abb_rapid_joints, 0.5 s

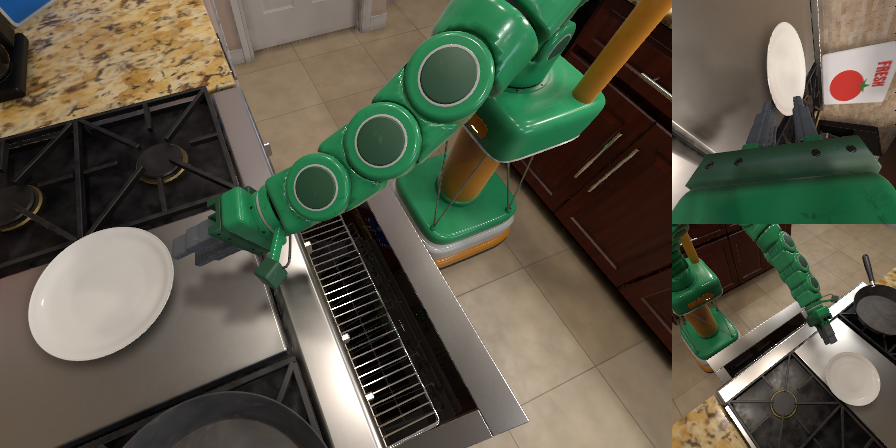R joints -15 14 -16 21 -76 9 -148, 863 283 1005, 88 -16 -44, 44 -8 90, 27. Camera 751 529 1419, -18 -44 -88, -92 38 0
MoveAbsJ [-14.8,14.4,-16.4,20.8,-75.5,9.1,-148.4], vmax, fine, tool0;
g_MoveTo 27.0;

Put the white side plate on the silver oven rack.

MoveAbsJ [-12.4,16.2,-16.6,19.4,-76.8,9.5,-148.8], vmax, fine, tool0;
